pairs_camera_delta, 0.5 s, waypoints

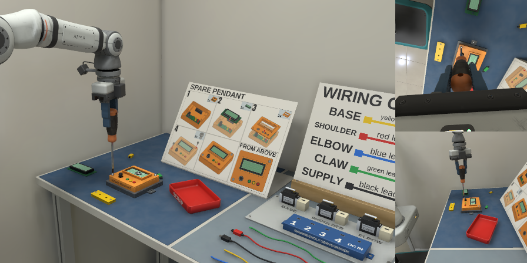R -255 -31 1182, -3 95 32, 31 -30 90, 31. Camera 566, 2 -95 -32

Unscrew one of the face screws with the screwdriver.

position x=-1 y=+6 z=+1 rotation rx=-0.3 ry=+29.0 rz=+9.7 grip=-10
